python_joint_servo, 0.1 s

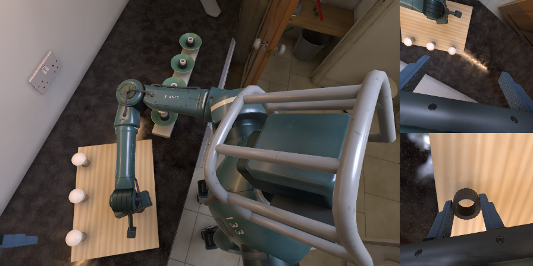R joints 81 22 -99 107 -102 80 -19, 381 -32 58, 1 1 -100, 97 26 1, 40. L joints 152 5 -135 51 -24 110 -148, 447 103 546, 0 0 -100, 0 100 0, 110. Torso joints 492. Base. Camera 227 49 903, -11 -38 -92, -99 12 7
right.servo_j([1.409, 0.391, -1.721, 1.866, -1.784, 1.401, -0.333])
right.gripper.move(0.040)
left.servo_j([2.653, 0.083, -2.352, 0.887, -0.421, 1.916, -2.585])
left.gripper.move(0.110)
torso.move(0.492)
base.move(0.000, 0.000, 0.000)

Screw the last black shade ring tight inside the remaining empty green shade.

right.servo_j([1.448, 0.578, -1.713, 1.957, -1.754, 1.406, -0.501])
right.gripper.move(0.036)
left.servo_j([2.654, 0.084, -2.352, 0.889, -0.421, 1.916, -2.585])
